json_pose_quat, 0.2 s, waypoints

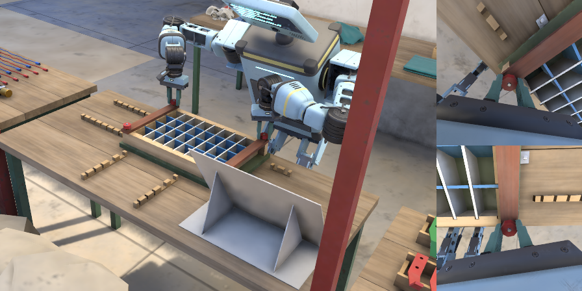R 312 -383 79, 1 0 -100, 20 -98 0, 29. L 313 61 78, 0 0 -100, 60 -80 0, 29. Base. Camera 1723 785 960, -72 -47 -51, -58 82 5
{"right": {"position": [0.312, -0.383, 0.079], "rotation": [0.000, -0.995, -0.103, -0.005], "gripper": 0.029}, "left": {"position": [0.313, 0.061, 0.078], "rotation": [0.001, 0.949, 0.315, 0.000], "gripper": 0.029}, "base": [0.000, 0.000, 0.000]}

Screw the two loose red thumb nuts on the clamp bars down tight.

{"right": {"position": [0.311, -0.382, 0.079], "rotation": [0.001, -0.992, 0.123, 0.001], "gripper": 0.000}, "left": {"position": [0.313, 0.061, 0.079], "rotation": [-0.002, 0.995, 0.097, -0.005], "gripper": 0.000}}
